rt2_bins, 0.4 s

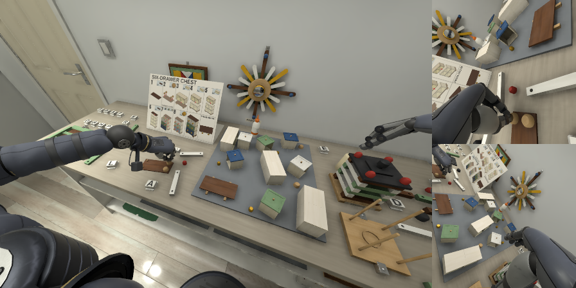R 420 -250 281, 0 0 -100, 82 58 0, 96, tips 15 -12 123, 21 106 124, 4 106 125, -13 107 122, -28 104 102. L 461 358 37, 21 18 -96, -71 70 -3, 0, tips 15 -44 124, 18 -53 125, 6 -44 72, -10 -40 64, -21 -39 58. Base. Head 19 42. Camera 129 27 497, 71 24 -66, 33 -95 0

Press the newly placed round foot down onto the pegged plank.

0 128 128 128 128 128 128 0 128 128 128 128 128 128 128 128 128 128 128 128 128 128 128 128 128 120 128 128 128 255 129 125 127 129 131 127 128 128 126 128 128 125 129 127 126 128 128 128 128 128
